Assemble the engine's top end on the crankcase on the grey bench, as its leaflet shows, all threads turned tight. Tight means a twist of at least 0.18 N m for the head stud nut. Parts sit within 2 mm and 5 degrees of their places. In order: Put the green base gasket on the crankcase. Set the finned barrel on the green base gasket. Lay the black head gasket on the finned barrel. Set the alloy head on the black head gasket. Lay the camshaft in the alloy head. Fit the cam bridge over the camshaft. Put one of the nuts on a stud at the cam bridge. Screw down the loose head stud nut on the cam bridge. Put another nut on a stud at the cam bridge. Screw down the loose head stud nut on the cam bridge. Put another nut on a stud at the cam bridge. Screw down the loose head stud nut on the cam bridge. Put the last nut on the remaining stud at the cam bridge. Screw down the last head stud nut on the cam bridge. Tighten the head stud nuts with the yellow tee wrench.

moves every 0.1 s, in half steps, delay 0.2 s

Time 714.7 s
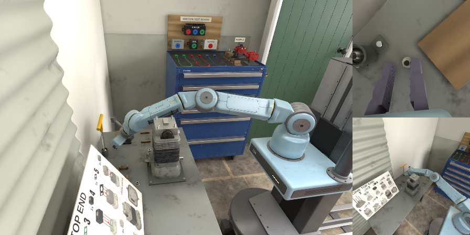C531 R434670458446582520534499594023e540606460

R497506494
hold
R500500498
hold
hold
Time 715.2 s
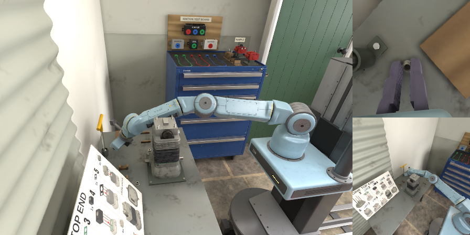C531 R434672458446582520534499594012e539609459

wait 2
R500498500
R500488500e500488502
R500472500e500474502
R500458502e500458500
R500452502e500452500
R500442500e500446502
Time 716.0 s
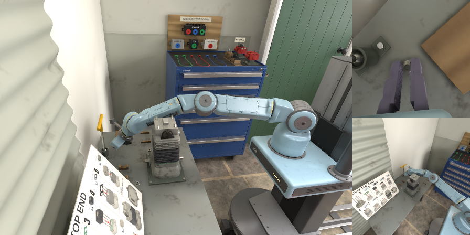C531 R434668457446582520534499594012e539606459

R500446500e500448502
R500452500e500452500
R500458500e500454500
R500456500e500454500
R500456500e500456500
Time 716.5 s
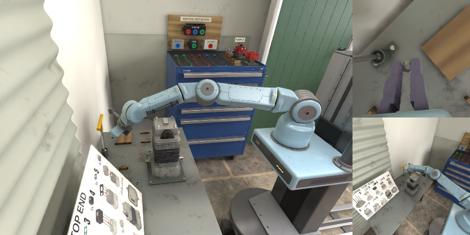C531 R434653458446582520534499594012e539589459

R500456500e500454500
R500458500e500458500
R500466498e500462498
R500480500
Re500492498
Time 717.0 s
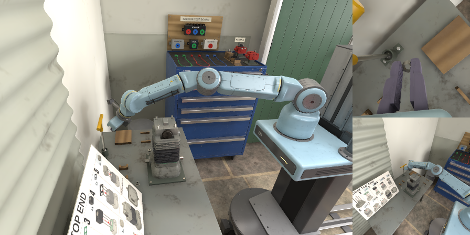C531 R434641458446582520534500594012e539577459

hold
hold
hold
hold
R500474500
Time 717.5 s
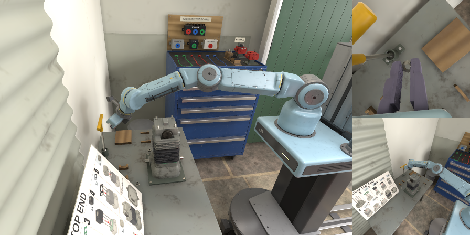C531 R434639458446582520534500594012e539577459

R500446500502498500500
R506420499500496500500
R511410495500494500500
R529428491500492500500
R548460488500494500500
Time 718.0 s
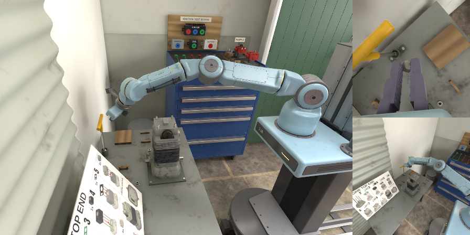C531 R435623457445581519532499595012e541564462

R560472489500494500500
R570474484498494500500
R583478480498494498500e541410525
R591482479500492498500e544410517
R600480476500492500500e549408508
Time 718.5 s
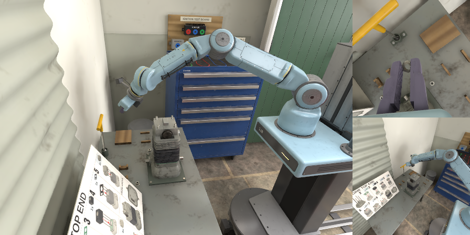C531 R452615454444581515526499597012e550539470

R602480474500492500500
R602480476500492498500
R600480476500492498500
R602480474500492498500e555434495
R600480474500492500500e553444498
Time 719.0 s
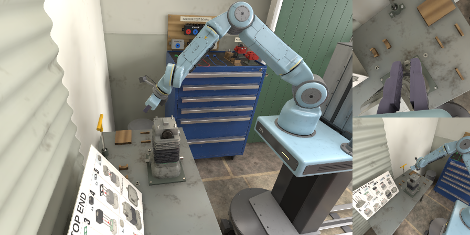C531 R477610448443581512519499598012e562520470

R595480477500492500500e553446496
R575492479e536466498
R540510489500498500500e510492503
R515516494
hold
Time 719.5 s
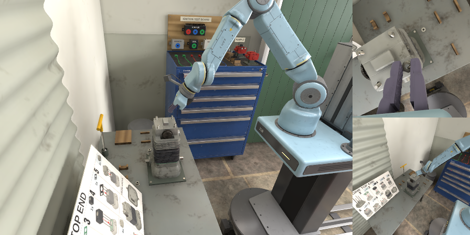C531 R502607442443581508513499599012e575505469

hold
hold
hold
R500506500
R498514502
R498514502
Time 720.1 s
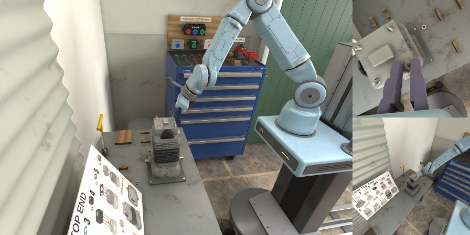C531 R502608442443581508512499599012e575505469

R500510500
R500506498
R500504500
hold
R500500500
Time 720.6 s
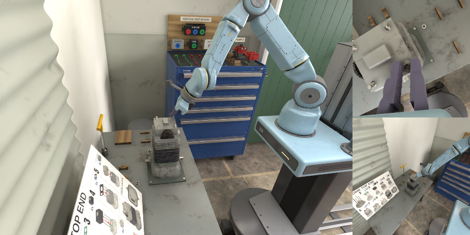C531 R502611442443581508512499599012e573507470

hold
R500502500
R500506500
R500510500
R500508500
R500504500
hold
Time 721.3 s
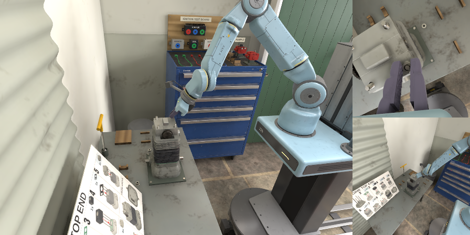C531 R502612442442581508512499599012e572508471

hold
R500504500500498498510
hold
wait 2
R500502500
R500502504
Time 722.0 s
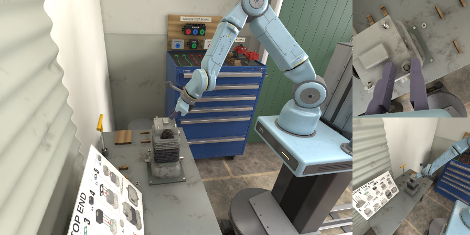C531 R502613442443582508512499599022e572508471

R501502506499502496500
R501504506497502488500
R500502500498500482500
R500498498499500478500e499498492
R500498500497500475500e496512520
R500500502495500473500e490526545
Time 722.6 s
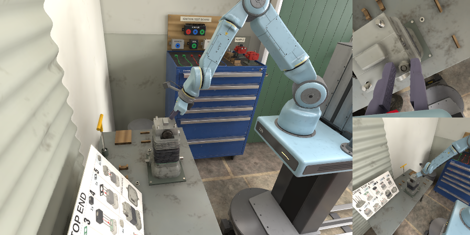C531 R503613443451587507512499599022e572507468

R502500500496500467500e483542558
R504502500496500463500
R504504499494500463500
R504502497494500463500
R502502498496500469500e476538513
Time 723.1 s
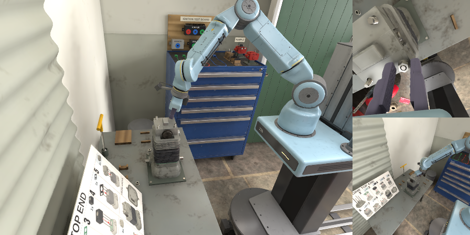C531 R503613443482598503512499599022e567517479

R502502498496498479500
R498502500499468488500
R494500499500424496500
R492502499500398500500e487544537
R492500499500390500500e487550539
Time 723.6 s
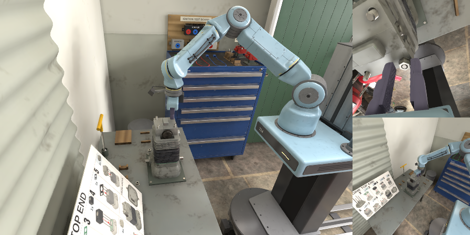C531 R503614442500600501494499600022e563524482

R491500495500390500500e488550533
R493502493500388500500e486552529
R495502491500388500500e487552525
R497500492500390500500e487552521
R499500490500390500500e490552519
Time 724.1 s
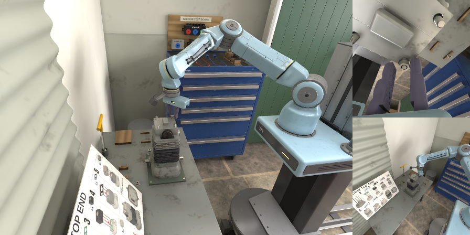C531 R501614441500600501406500535022e559540493

R499500490500390500500e490552517
R501502492502396502500e493538511
R503502492500408500500e495530507
R505500493500410500500e495536509
R507500495500400500500e493546511
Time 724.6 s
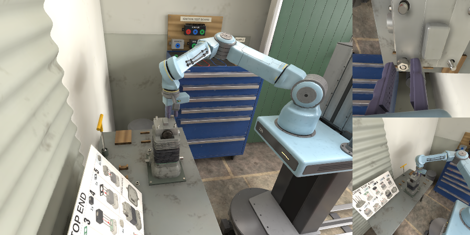C531 R501614438500600501419500441022e557552497

R509500495500392500500
R509502495500390500500e495552509
R508502497500392500500e495560509
R510500501500392500500e497554508
R510500503500390502500e497554506
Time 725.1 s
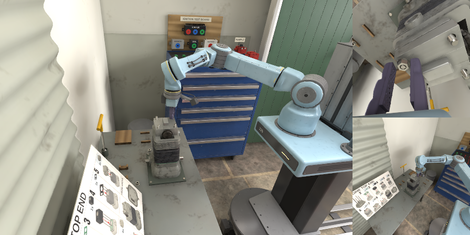C531 R503614437500600501506501400022e555566499

R509502505500390500500e498556504
R505500505500404500478e498548502
R500500504500446500500
R495500505
hold
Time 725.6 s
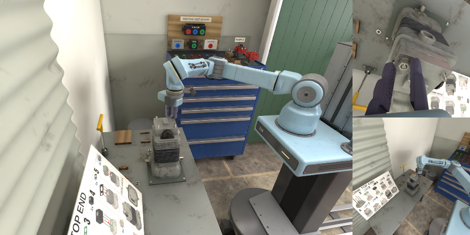C531 R505614438500600501580501440022e555578500

hold
hold
hold
hold
R498500498500546500500
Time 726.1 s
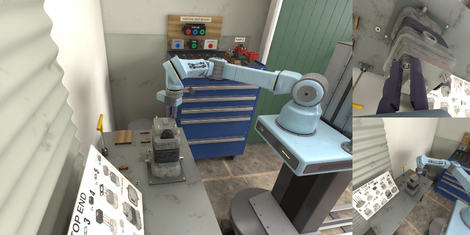C531 R504614438500600501580500440012e555578500

R496500498500594500500e504452502
R494500497502612500500e502448498
R494500497502608500500
R494500499500608500500e504446497
R496500500500608500500
